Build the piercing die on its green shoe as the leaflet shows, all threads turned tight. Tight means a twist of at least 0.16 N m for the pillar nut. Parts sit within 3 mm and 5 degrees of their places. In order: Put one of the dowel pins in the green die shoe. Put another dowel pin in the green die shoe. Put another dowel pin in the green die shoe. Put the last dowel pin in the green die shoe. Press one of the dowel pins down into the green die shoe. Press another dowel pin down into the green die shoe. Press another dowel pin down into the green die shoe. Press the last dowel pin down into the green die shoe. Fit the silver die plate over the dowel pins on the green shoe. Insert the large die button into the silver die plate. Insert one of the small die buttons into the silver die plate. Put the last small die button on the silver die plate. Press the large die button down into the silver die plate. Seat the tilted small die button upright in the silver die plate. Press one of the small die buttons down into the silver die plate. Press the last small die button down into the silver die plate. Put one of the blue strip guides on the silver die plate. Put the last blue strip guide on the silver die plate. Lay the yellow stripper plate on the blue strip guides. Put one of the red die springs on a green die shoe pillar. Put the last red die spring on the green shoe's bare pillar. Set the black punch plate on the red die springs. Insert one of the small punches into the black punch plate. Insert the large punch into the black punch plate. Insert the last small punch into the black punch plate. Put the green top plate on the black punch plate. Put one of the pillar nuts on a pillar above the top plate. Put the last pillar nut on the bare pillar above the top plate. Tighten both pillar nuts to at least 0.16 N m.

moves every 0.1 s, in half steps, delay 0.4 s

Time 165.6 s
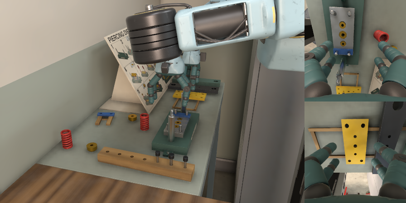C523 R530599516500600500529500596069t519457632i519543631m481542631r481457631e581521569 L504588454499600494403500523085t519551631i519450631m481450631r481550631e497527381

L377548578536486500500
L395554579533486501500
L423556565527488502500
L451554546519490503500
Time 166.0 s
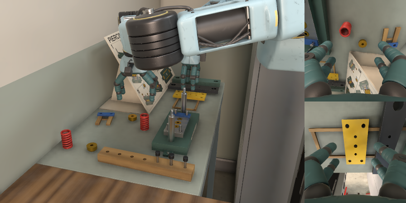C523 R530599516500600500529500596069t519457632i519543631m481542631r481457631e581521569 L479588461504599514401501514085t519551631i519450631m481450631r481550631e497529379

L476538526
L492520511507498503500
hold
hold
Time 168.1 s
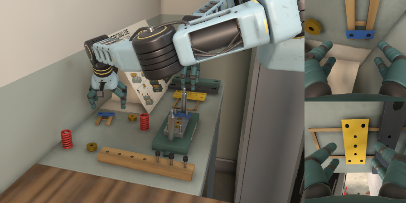C523 R530599516500600500529500596069t519457632i519543631m481542631r481457631e581521569 L457603478502593537400500505085t519551631i519450631m481450631r481550631e499538395

hold
hold
hold
hold
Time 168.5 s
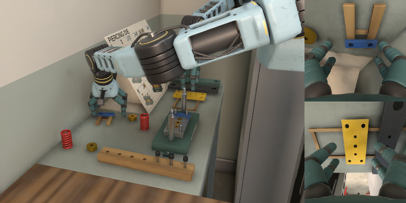C523 R530599516500600500529500596069t519457632i519543631m481542631r481457631e581521569 L457609478502593537400500504085t519551631i519450631m481450631r481550631e500541397

Lt500489500i500513500m500512500r500489500
hold
Lt500489500i500512500m500512500r500489500
Lt500504500i500511500m500511500r500489500
Lt500497500i500505500m500505500r500495500
Lt500492499i500509499m500509499r500492499
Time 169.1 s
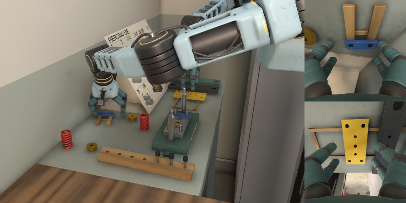C523 R530599516500600500529500596069t519457632i519543631m481542631r481457631e581521569 L456609478501593537400500504074t519545631i519455631m481455631r481545631e500541397

Lt500488499i500510499m500509499r500491499
Lt500500499i500501500m500501500r500499500
Lt500498500i500507500m500503500r500497500
Lt500494500i500513498m500507499r500493499
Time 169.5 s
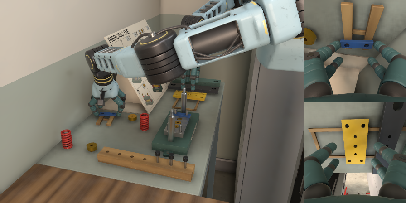C523 R530599516500600500529500596069t519457632i519543631m481542631r481457631e581521569 L456609478501593537400500504058t519540632i519466631m481466631r481535631e500541397

L502496498m500509498r500491498
L502490498t500490499i500514497m500509498r500490498
L505472493500514500500
L512444488500536500500
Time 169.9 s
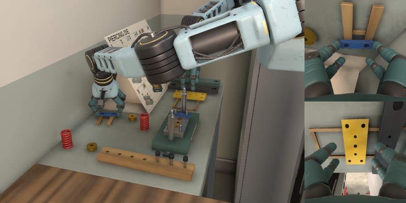C523 R530599516500600500529500596069t519457632i519543631m481542631r481457631e581521569 L456609478501593537400500504055t519538631i519467631m481471631r481530631e500541397

L526426474500568500500t500490499i500514497
L544420459500598500500
L558426444500618500500t500492499i500513498m500499500r500502500
L567436439500630498500i500511498m500498501r500503501
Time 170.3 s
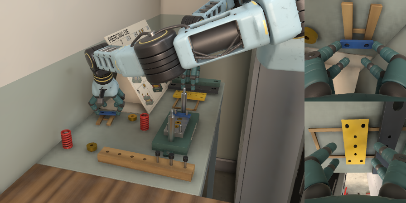C523 R530599516500600500529500596069t519457632i519543631m481542631r481457631e581521569 L457607477503593537400500507053t519537631i519468631m481481629r481520629e500540396

L573444436500632498500t500493499m500497501r500504501
L575452434500634498500
L577458433500634498500r500501500
L578462431500634498500t500492500i500513498m500501500r500499500
